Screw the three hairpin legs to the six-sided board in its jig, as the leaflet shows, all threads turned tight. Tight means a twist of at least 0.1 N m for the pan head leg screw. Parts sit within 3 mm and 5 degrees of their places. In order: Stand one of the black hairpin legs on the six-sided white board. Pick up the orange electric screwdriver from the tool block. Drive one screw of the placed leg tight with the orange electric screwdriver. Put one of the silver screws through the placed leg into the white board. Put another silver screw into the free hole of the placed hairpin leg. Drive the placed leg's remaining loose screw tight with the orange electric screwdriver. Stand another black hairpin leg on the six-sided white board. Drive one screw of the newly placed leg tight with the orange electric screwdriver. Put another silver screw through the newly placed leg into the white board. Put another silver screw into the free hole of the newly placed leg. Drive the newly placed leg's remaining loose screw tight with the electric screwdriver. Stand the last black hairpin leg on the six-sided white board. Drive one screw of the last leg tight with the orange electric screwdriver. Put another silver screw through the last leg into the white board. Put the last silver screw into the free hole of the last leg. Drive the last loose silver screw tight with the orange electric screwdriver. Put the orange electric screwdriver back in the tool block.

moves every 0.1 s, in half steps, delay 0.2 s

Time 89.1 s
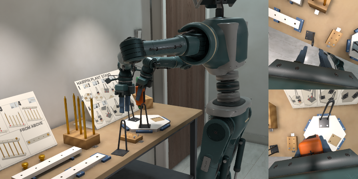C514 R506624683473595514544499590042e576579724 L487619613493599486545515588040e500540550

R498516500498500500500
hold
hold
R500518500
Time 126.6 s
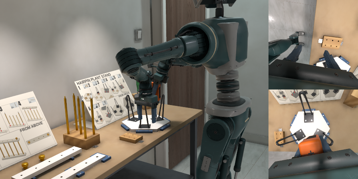C514 R529622698472595513543500590042e596581742 L512635624500600500426500567075e496550558

L500500500
hold
L500500500
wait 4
R500496502
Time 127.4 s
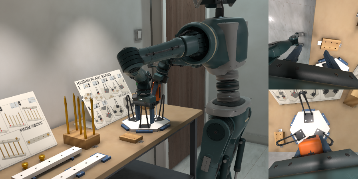C514 R529622698473595513544500590042e596581742 L511635623500600500426500567075e498549556

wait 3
R498500500
R494502503
R496504502
R498504500
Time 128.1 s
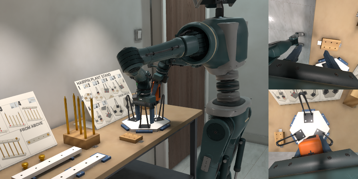C514 R529622698473595513544500590042e596580742 L511635623500600500426500567075e498549556

R500506500
R500508500
R500508500
R500510500
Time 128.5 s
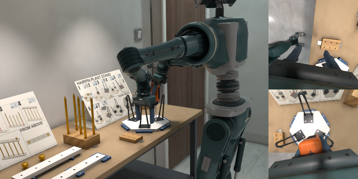C514 R528623699473595513544500590042e596581742 L511635623500600500426500567075e498549556

R500516500
R498518502
R498520502
hold
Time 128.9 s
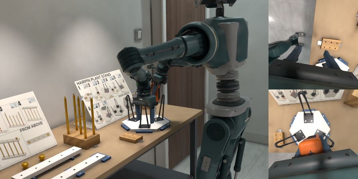C514 R528623698473595513544500590042e596581742 L511635623500600500426500567075e498549556

hold
hold
R500520502
hold
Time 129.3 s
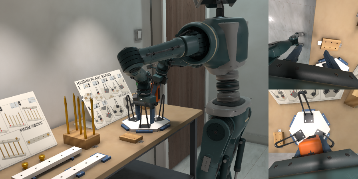C514 R528623698473595513544500590042e596581742 L511635623500600500426500567075e498549556

R500520502
hold
R500520502
hold
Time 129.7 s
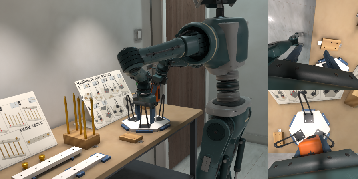C514 R528624698473595513544500590042e596581742 L511635623500600500426500567075e498549556

R498520502
hold
R500520502
R500520502
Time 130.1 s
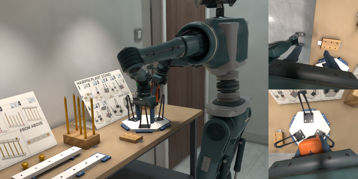C514 R528624698473595513544500590042e596581742 L511635623500600500426500567075e498549556

hold
R500522502
hold
hold
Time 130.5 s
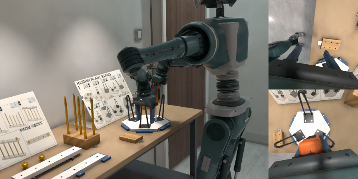C514 R528624698473595513544500590042e596581742 L511635623500600500426500567075e498549556

hold
R498520502
hold
R500520502
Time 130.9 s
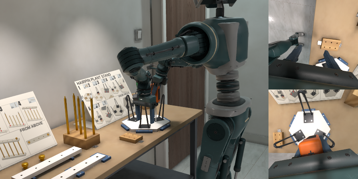C514 R528624698473595513544500590042e596581742 L511635623500600500426500567075e498549556

R500520502
hold
hold
hold
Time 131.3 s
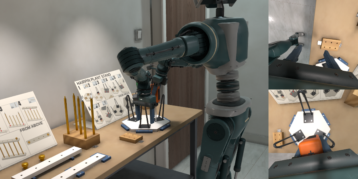C514 R528625698473595513544500590042e596581742 L511635623500600500426500567075e498549556

hold
hold
hold
hold
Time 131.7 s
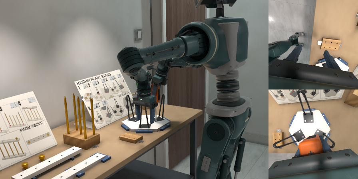C514 R528625698473595513544500590042e596581742 L511635623500600500426500567075e498549556

hold
R500510500500492500500
R500502498500480500500
R500498498500484500500
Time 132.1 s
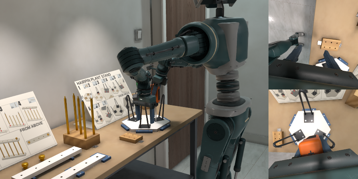C514 R528625698473595513542500591042e596581742 L511635623500600500426500567075e498549556

R500492500
R500482500
R500476502
R495480513500502500500
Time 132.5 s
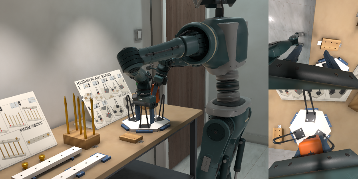C514 R528624698472595510534500594042e597580743 L511635623500600500426500567075e498549556

R491490525500506500500
R488496534500510500500
R488496536500512500500e507502505
R489496529500510500500
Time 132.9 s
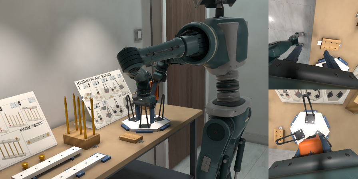C514 R527621701472595511535500594042e597578745 L511635623500600500426500567075e498549556

R494500521502506500500
R497498510
hold
hold
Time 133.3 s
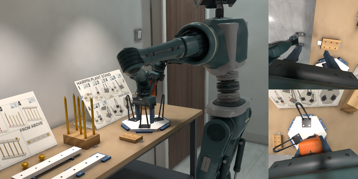C514 R525621707473595513542500591042e598578745 L511635623500600500426500567075e498549556

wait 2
R496504497
R493510495
R496510497
R500506498
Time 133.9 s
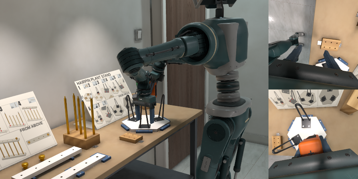C514 R524621707473595513542499591042e598578745 L511635623500600500426500567075e498549556

R502506500
R500506500
R500508500
R498512500
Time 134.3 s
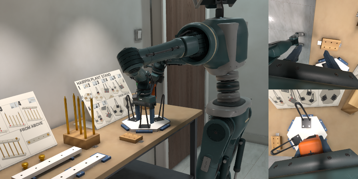C514 R524623707473595513542499591042e597578745 L511635623500600500426500567075e498549556

R498516500498500502500
R498518500
R498520500
hold
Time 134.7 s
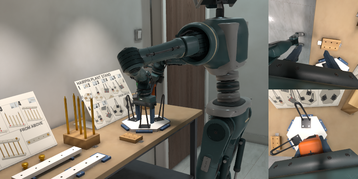C514 R524623707473595514542499591042e597578745 L511635623500600500426500567075e498549556

hold
R498520500
hold
R498520500
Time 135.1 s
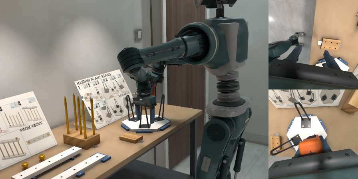C514 R524624707473595514542499591042e597578744 L511635623500600500426500567075e498549556

hold
R498520500
R498520500
R498520500
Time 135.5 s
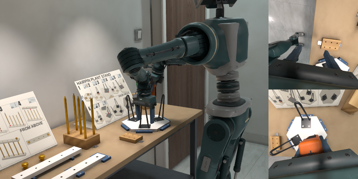C514 R524624707473595514542499591042e597578744 L511635623500600500426500567075e498549556

hold
R498520500
hold
R498520500
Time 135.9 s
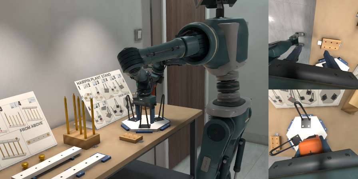C514 R524624707473595513542499591042e597579744 L511635623500600500426500567075e498549556

hold
R498520500
hold
R498520500
